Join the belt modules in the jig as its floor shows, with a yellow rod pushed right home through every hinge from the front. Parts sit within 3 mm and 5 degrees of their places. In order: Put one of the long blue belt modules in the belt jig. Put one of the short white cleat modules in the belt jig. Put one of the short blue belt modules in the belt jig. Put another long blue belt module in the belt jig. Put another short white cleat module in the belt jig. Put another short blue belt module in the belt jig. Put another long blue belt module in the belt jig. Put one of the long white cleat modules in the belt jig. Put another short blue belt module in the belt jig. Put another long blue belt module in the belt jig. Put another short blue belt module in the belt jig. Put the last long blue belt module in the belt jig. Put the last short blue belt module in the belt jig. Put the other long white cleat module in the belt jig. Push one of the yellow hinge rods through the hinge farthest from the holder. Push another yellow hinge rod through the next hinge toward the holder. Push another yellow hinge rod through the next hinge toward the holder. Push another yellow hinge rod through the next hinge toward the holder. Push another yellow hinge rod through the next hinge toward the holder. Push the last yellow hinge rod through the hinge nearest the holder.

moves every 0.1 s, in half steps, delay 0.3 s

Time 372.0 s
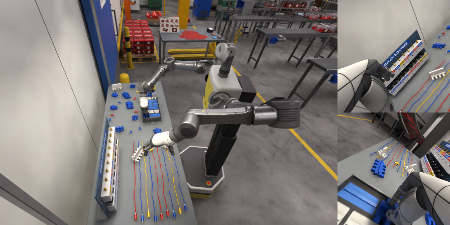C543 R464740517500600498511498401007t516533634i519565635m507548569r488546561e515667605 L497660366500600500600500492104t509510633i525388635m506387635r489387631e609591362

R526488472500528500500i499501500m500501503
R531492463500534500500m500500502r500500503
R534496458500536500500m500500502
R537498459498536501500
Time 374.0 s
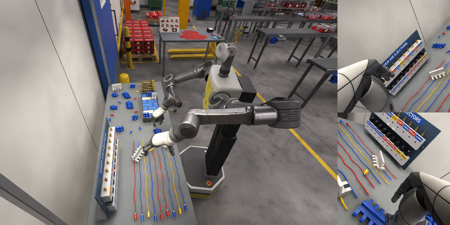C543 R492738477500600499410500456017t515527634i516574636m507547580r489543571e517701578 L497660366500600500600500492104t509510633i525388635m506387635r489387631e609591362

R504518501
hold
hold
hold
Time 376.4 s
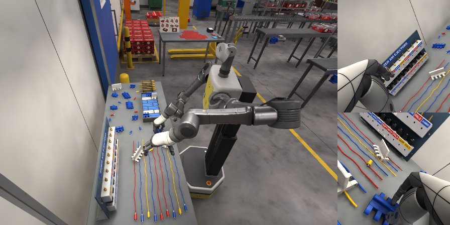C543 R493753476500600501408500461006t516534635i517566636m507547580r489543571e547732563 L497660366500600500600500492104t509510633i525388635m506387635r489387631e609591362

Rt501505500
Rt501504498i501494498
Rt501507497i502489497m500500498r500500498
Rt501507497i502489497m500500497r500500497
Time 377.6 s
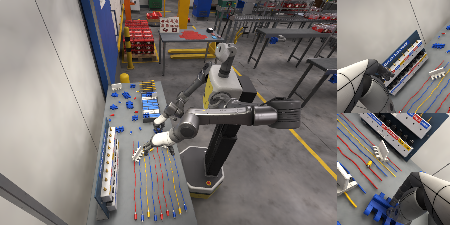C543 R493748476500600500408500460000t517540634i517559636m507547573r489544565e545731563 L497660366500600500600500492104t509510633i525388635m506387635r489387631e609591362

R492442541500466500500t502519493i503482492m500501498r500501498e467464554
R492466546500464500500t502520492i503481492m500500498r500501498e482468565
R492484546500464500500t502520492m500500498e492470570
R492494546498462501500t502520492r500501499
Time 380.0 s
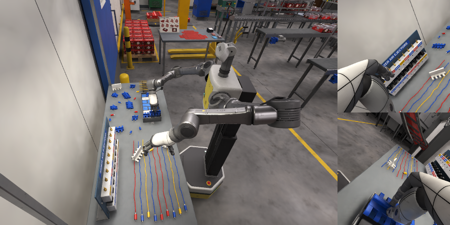C543 R483736520500600497514497401000t517541634i518559635m507548568r489547561e532691613 L497660366500600500600500492104t509510633i525388635m506387635r489387631e609591362

R494502502
R497502503
R501504502
R502506501
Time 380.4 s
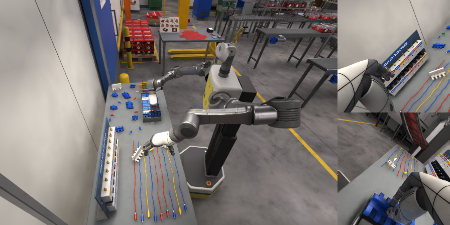C543 R483737520501600497514497401000t517541634i518559635m507548568r489547561e532692612 L497660366500600500600500492104t509510633i525388635m506387635r489387631e609591362

R502508501
R501512502
R501514502
R501514502
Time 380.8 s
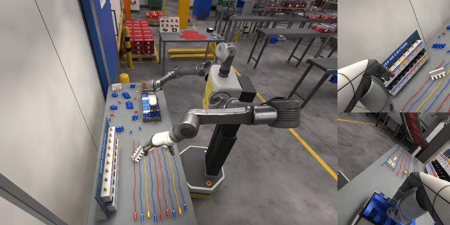C543 R482738520501600497514497401000t517541634i518559635m507548568r489547561e532692612 L497660366500600500600500492104t509510633i525388635m506387635r489387631e609591362

R503512503
R503508503
hold
hold
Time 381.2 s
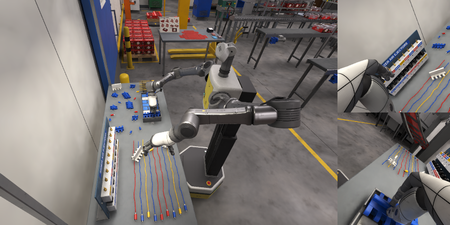C543 R482741520501600497514497401000t517541634i518559635m507548568r489547561e532694611 L497660366500600500600500492104t509510633i525388635m506387635r489387631e609591362

hold
Rt502510497i502490496
R502496501t500501500i500499500
Rt500499500i500501500
hold
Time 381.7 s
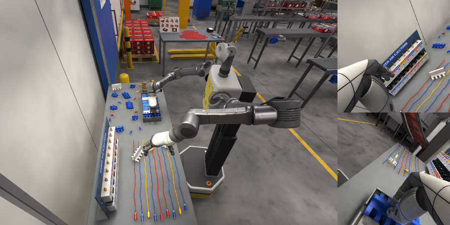C543 R482742520501600497514497401000t517540634i518559635m507548568r489547561e532694611 L497660366500600500600500492104t509510633i525388635m506387635r489387631e609591362

Rt500500499i500500499
R502496501t500499500i500501500
R502482501t499496500i499505500m500500501r500500501
R502468499t499491500i499510500m500499505r500498505
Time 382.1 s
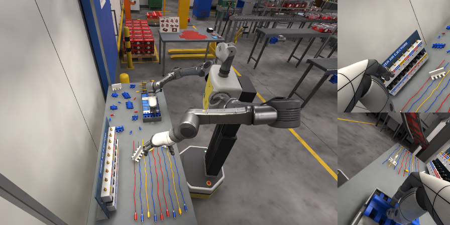C543 R482742520501600497514497401000t517538634i518561636m507548568r489547561e532694611 L497660366500600500600500492104t509510633i525388635m506387635r489387631e609591362

R498466494499504498500t499489500i499511500m500499504r500497507
R495472481498510501500t499493500i499508500m499499508r500498507
R487480458498520501500r500499505
R479488437500530500500m500500505r500500503
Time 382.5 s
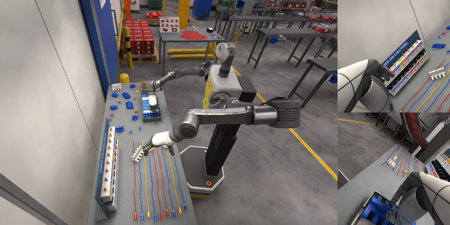C543 R482737519502600497513497401012t515530634i517570635m507547572r489544565e531692612 L497660366500600500600500492104t509510633i525388635m506387635r489387631e609591362

R475494424500536500500r500500502
R477498421500538500500m500500502
R483498422501540502500
R488496425501540502500
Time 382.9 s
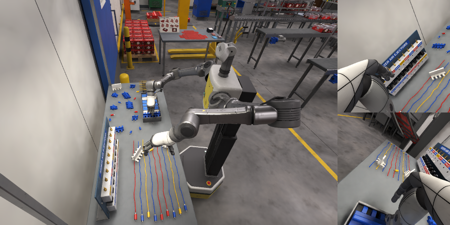C543 R477734507501600497494497400017t515527634i516574636m507547579r489544570e527695604 L497660366500600500600500492104t509510633i525388635m506387635r489387631e609591362

R497498426501540502500
R502498429501538502500
R509498431501538502500
R512498435501540502500
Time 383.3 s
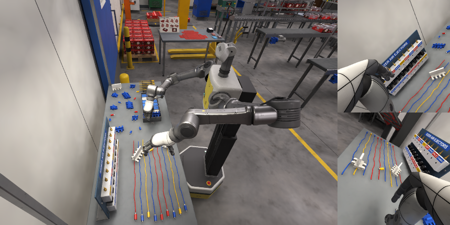C543 R474734491501600498465498406017t515527634i516574636m507546580r489544571e523701591 L497660366500600500600500492104t509510633i525388635m506387635r489387631e609591362

R520500437501540502500
R527500437501538502500
R531498440500538500500
R536498443500538500500
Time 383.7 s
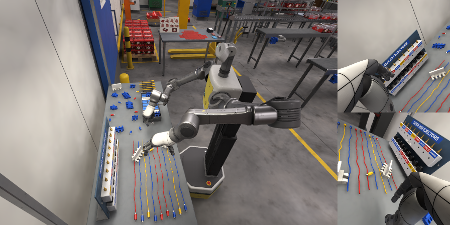C543 R476734477500600498440499420017t515527634i516574636m507546580r489544571e523709576 L497660366500600500600500492104t509510633i525388635m506387635r489387631e609591362

R544498447501540502500
R551498449502540501500
R557498450502538499500e518520421
R564498452500538500500e506504430
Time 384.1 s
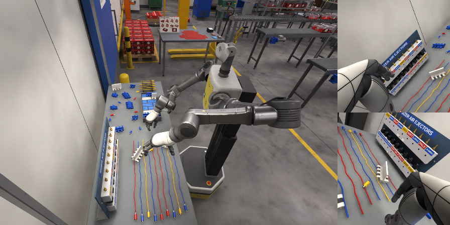C543 R483734464500600498420499441017t515527634i516574636m507546580r489544571e526716559 L497660366500600500600500492104t509510633i525388635m506387635r489387631e609590362

R569500455500538500500e503496433
R574502458501538498500e498490432
R573508462501536498500e496484437
R566516468502530499500e494482448
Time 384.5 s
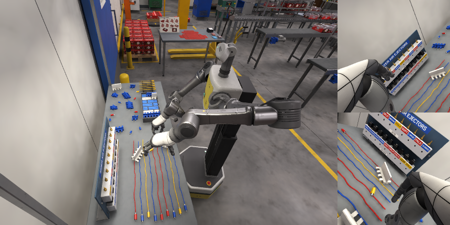C543 R496734453500600499406499466017t515527634i516574636m507546580r489544571e529719544 L497660366500600500600500492104t509510633i525388635m506387635r489387631e609591362

R546528479502520499500e494484469
R526534489499512498500e490486486
R512524497e491492496
hold
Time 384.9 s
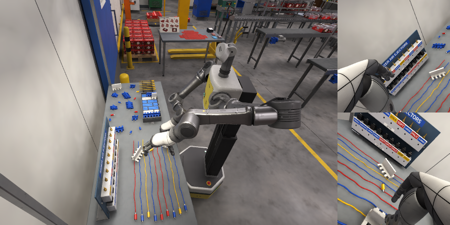C543 R508738446500600500401500488017t515527634i516574636m507546580r489544571e528716534 L498660366500600500600500492104t509510633i525388635m506387635r489387631e609591362

hold
R502496501500500500500
R502500501t500502500i500498500
R501514502t501505500i500494500e490490503
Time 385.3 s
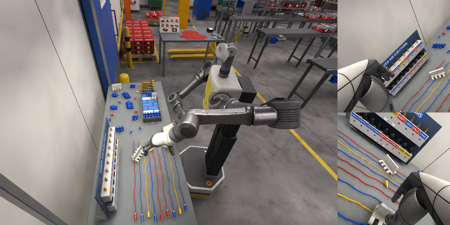C543 R510741446501600499401500490017t515527634i516574636m507546580r489544571e527715534 L497660366500600500600500492104t509510633i525388635m506387635r489387631e609591362

R501528502e479480508
R499532504502498501500t500504500i500494500e475474509
R499528504t501503500i501494500e477476506
R502516501t501504500i501494500e486484502
